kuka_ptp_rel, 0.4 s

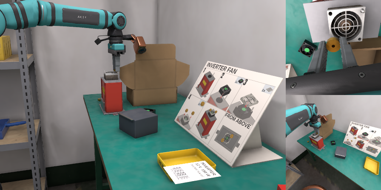R joints 3 5 89 0 86 19, 709 -34 211, 0 0 -100, 38 93 0, 24. Camera -136 -1016 411, 70 67 -25, 69 -72 0

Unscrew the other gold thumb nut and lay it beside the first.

PTP_REL {A1 -0.03, A2 0.02, A3 -0.94, A4 -0.09, A5 0.96, A6 -0.11}
GRIP(12.0)
